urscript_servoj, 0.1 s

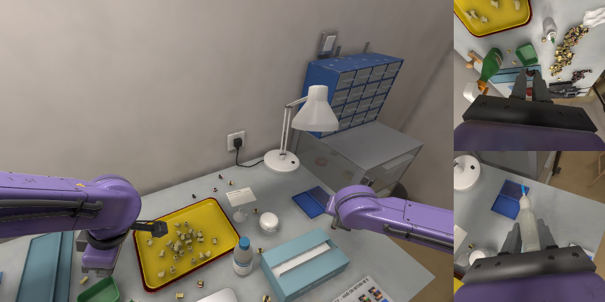R joints 129 74 40 127 -101 -88 -60, 499 -367 147, 49 -35 -80, -57 -82 0, 34. L joints 170 9 20 132 -21 -65 153, 365 231 210, 0 34 -94, -100 -1 0, 17. Torso joints 690. Base. Camera 137 -6 670, 80 -6 -60, -7 -100 0
servoj([2.2588, 1.2857, 0.7036, 2.2220, -1.7652, -1.5425, -1.0402]) # right
rq_move(162) # right
servoj([2.9613, 0.1497, 0.3469, 2.3010, -0.3591, -1.1292, 2.6741]) # left
rq_move(210) # left
set_torso([0.690])
set_base([0.000, 0.000, 0.0000])

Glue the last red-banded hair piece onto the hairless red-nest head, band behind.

servoj([2.2612, 1.2923, 0.7029, 2.2258, -1.7669, -1.5446, -1.0418]) # right
rq_move(165) # right
servoj([2.9650, 0.1490, 0.3491, 2.3038, -0.3575, -1.1297, 2.6760]) # left
rq_move(220) # left
set_base([-0.004, 0.000, -0.0268])
